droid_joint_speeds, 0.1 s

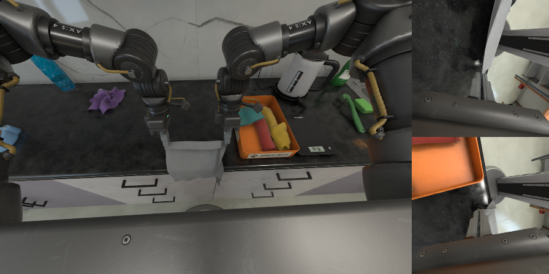R joints 109 14 -108 113 -68 31 -81, 391 -96 96, -32 0 -95, -95 0 32, 2. L joints 111 18 -111 115 -67 31 96, 392 126 96, -33 0 -94, -94 0 33, 3. Torso joints 688. Base. Head -3 56. Camera 121 -4 522, 56 -3 -83, -5 -100 0

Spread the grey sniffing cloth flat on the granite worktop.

[0.00, 0.00, 0.00, 0.00, 0.00, 0.00, 0.00, 0.95, 0.00, 0.00, 0.00, 0.00, 0.00, 0.00, 0.00, 0.95, 0.000, 0.000, 0.000, 0.00, 0.00, 0.00]
